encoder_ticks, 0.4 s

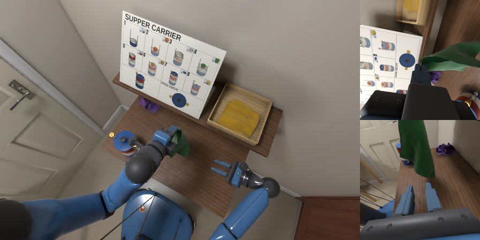R joints 18 11 90 65 -110 92, 487 -150 225, 2 89 -46, 100 -2 0, 27. L joints -33 5 143 -27 -97 -73, 487 68 420, 82 -1 -58, -58 -1 -82, 2. Torso joints 792. Base. Camera 293 -51 1037, 36 17 -92, 47 -88 2
2255,2172,3066,2784,798,3093,27,1671,2106,3677,1746,940,1222,2,792,0,0,2048

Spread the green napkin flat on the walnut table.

2255,2115,3134,2794,863,3135,27,1668,2129,3663,1742,917,1308,3,792,0,0,2048
